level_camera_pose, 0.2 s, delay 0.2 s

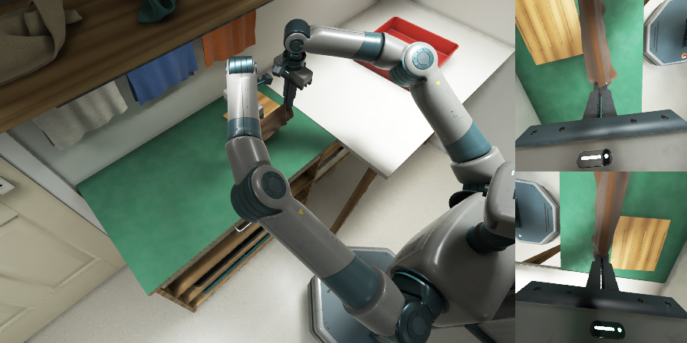R 111 741 738, 0 100 0, -67 0 74, 4. L -40 749 601, 0 100 -1, 67 0 -74, 5. Base. Camera 903, 0 85 52, 100 0 0
R528685435500600500433500574004 L490687400500600499567500426005 B500500500

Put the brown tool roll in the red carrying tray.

R528685434500600500433500574000 L490687400500600500567500426000 B500492500
